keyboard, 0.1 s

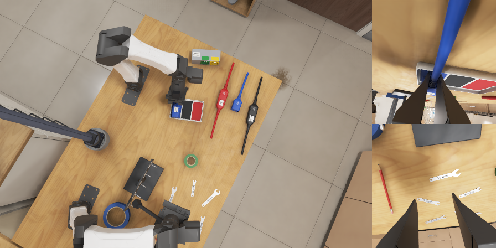R -89 899 -200, 1 100 3, 39 -3 92, 57. L -37 1028 257, -10 80 -59, 99 0 -16, 14. Camera 1916, 0 99 14, 100 0 0

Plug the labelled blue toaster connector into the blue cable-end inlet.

R> d7 r7 w17 e1 l2 x5 L> x10
